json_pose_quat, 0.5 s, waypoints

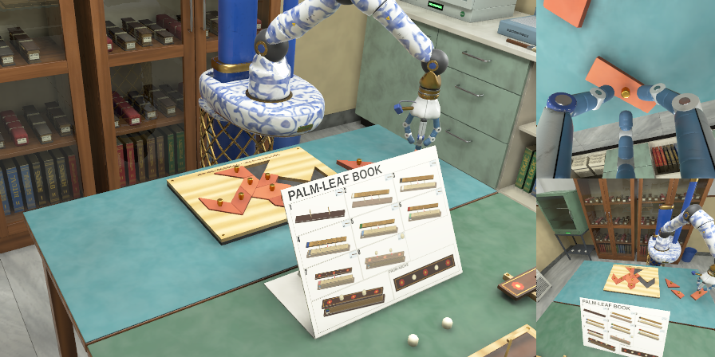R 528 245 75, 0 0 -100, -68 73 0, 33, tips 0 -24 146, 21 12 146, -21 12 146. Base. Camera 1627 -1029 849, -72 48 -50, 53 85 4
{"arm": {"position": [0.528, 0.245, 0.075], "rotation": [0.002, 0.365, -0.931, 0.002], "gripper": 0.033, "thumb": [0.000, -0.024, 0.146], "index": [0.021, 0.012, 0.146], "middle": [-0.021, 0.012, 0.146]}, "base": [0.000, 0.000, 0.000]}

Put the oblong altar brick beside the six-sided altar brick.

{"arm": {"position": [0.530, 0.257, 0.069], "rotation": [-0.004, 0.383, -0.924, 0.004]}}
